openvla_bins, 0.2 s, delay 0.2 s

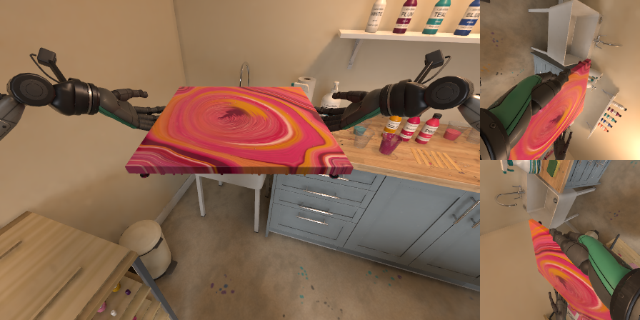R 190 -157 481, -84 -43 32, 11 44 89, 15, tips 69 88 87, 30 114 118, 6 121 125, -19 114 119, -42 97 103. L -191 -159 482, 86 -41 31, 11 -44 -89, 16, tips 69 -87 87, 30 -114 118, 6 -121 125, -19 -115 119, -43 -98 103. Base. Head 0 38. Camera 666, 0 -79 -61

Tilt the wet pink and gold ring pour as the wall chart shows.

128 128 128 128 128 128 38 128 128 128 128 128 128 127 128 128 128 128 128 128 128 128 128 128 128 128 128 128 39 128 128 128 128 128 128 128 128 128 128 128 128 128 128 128 129 128 128 128 128
